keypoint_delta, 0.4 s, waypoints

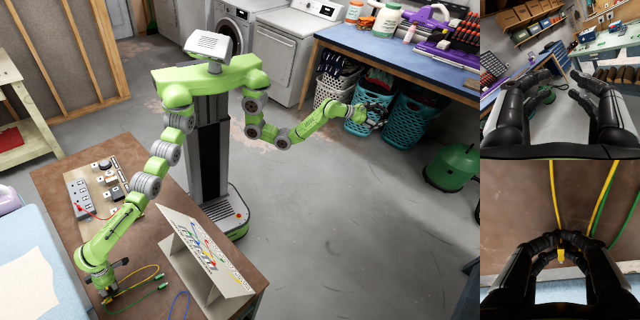R -434 1062 348, -6 100 -4, 58 0 -82, 0, tips 19 -3 147, 18 6 146, -18 12 146, -18 -9 145. L 701 687 987, 99 10 -9, -13 48 -87, 29, tips 18 23 147, 18 -23 146, -18 -23 146, -18 23 146. Base. Camera 1078, 4 71 70, 100 -6 0

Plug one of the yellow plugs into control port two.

R501477500499501500499501500t499531478i500459467m500458470r500541471 L500500499499502497500497505t500501500i500500500m500500500r500500500 B500500500
